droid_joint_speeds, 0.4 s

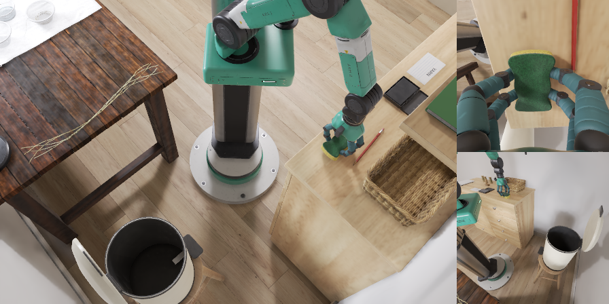R joints -50 36 116 0 28 8, 340 329 919, 0 0 -100, 74 67 0, 38, tips 18 -28 146, 18 26 146, -18 26 146, -18 -27 146. Torso joints 837. Camera 955 10 2080, -44 -2 -90, -4 100 0

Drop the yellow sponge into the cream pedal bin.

[0.00, -0.24, -0.08, 0.00, 0.32, 0.00, 0.77, 0.000, -0.008, 0.002, 0.000, 0.013, 0.002, 0.000, 0.013, 0.003, 0.000, -0.011, 0.002, 0.000]
